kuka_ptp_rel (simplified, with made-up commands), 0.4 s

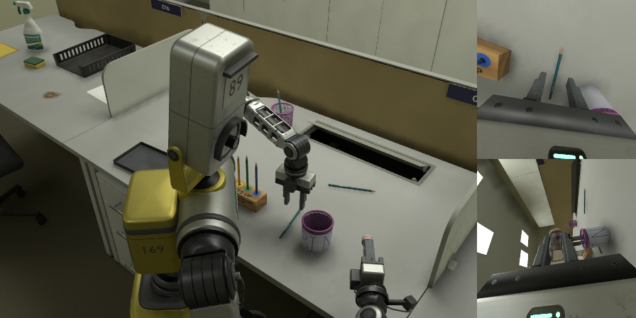R joints 9 11 -10 109 91 -66 -154, 421 -10 190, 21 98 0, 3 -1 -100, 21. L joints 76 82 -98 132 74 -75 -72, 294 308 66, 0 0 -100, 83 -56 0, 40. Torso joints 365. Base. Camera 102 -787 1053, 2 81 -59, 100 -5 -4

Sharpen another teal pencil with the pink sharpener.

R: GRIP(12.3)
L: PTP_REL {A1 -0.61, A2 -0.29, A3 -0.28, A4 -0.09, A5 -0.73, A6 0.60, A7 0.35}
L: GRIP(16.4)
